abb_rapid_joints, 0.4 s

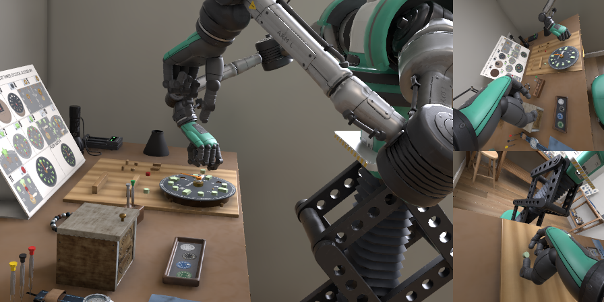R joints 70 57 -93 82 111 -86 -128, 379 -296 799, 0 1 -100, -84 54 0, 12, tips 17 28 106, 18 66 108, 6 43 74, -10 41 66, -22 39 59. L joints 26 58 -2 125 87 -89 -15, 401 231 1062, 0 0 -100, -57 82 0, 17, tips 15 -24 124, 15 -69 126, 7 -43 74, -10 -40 66, -21 -39 60. Torso joints 290. Base. Camera 386 1011 1206, -5 -97 -26, -99 3 10
T_ROB_R: MoveAbsJ [70.5,57.4,-93.1,82.3,111.2,-86.3,-128.3], vmax, fine, tool0;
T_ROB_R: g_MoveTo 12.1;
T_ROB_R: Set_thumb [17.5,27.8,106.2];
T_ROB_R: Set_index [17.7,66.5,108.1];
T_ROB_R: Set_middle [6.2,43.3,74.1];
T_ROB_R: Set_ring [-9.6,40.6,65.7];
T_ROB_R: Set_little [-21.5,39.4,59.2];
T_ROB_L: MoveAbsJ [26.4,58.2,-1.9,124.7,86.7,-88.8,-14.8], vmax, fine, tool0;
T_ROB_L: g_MoveTo 17.3;
T_ROB_L: Set_thumb [15.2,-23.9,124.1];
T_ROB_L: Set_index [15.4,-69.5,125.8];
T_ROB_L: Set_middle [6.6,-43.0,73.8];
T_ROB_L: Set_ring [-9.9,-40.1,66.2];
T_ROB_L: Set_little [-21.2,-38.8,59.8];
Set_torso [290.4];
Set_base [0.0,0.0,0.0];

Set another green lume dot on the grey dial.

T_ROB_R: MoveAbsJ [69.6,56.6,-93.1,81.0,110.9,-85.7,-129.1], vmax, fine, tool0;
T_ROB_R: g_MoveTo 4.5;
T_ROB_R: Set_thumb [17.5,32.8,106.2];
T_ROB_R: Set_index [17.7,61.5,108.1];
T_ROB_R: Set_middle [6.3,43.5,73.9];
T_ROB_R: Set_ring [-9.6,40.6,65.9];
T_ROB_R: Set_little [-21.3,39.3,58.5];
T_ROB_L: MoveAbsJ [26.5,58.2,-2.0,124.7,86.7,-88.8,-14.8], vmax, fine, tool0;
T_ROB_L: g_MoveTo 17.6;
T_ROB_L: Set_index [15.3,-69.2,125.7];
T_ROB_L: Set_middle [6.6,-43.1,74.0];
T_ROB_L: Set_ring [-9.9,-40.2,65.6];
T_ROB_L: Set_little [-21.0,-38.7,59.8];
Set_base [0.0,-0.1,0.0];
